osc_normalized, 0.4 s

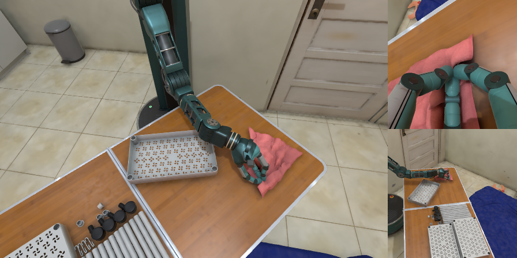R 589 473 709, 41 59 -70, -3 -76 -65, 0, tips 0 -6 153, 9 5 152, -7 4 151. Camera 904 305 1394, -58 -11 -81, -14 99 -3

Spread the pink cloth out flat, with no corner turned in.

[-0.046, -0.081, -0.036, 0.000, 0.000, 0.000, 1.00, 0.000, 0.000, 0.000, 0.000, 0.000, 0.000, 0.000, 0.000, 0.000]
